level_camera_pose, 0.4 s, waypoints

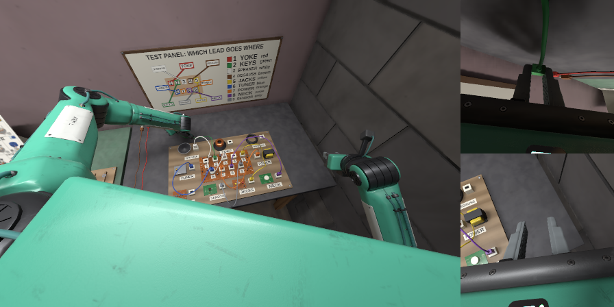R 386 499 305, 14 71 69, 99 -10 -10, 30. L -363 699 622, -63 63 45, -59 -1 -81, 17. Base. Camera 738, 0 85 53, 100 0 0
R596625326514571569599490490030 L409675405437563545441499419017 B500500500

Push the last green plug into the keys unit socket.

L418643389460588525428487432000
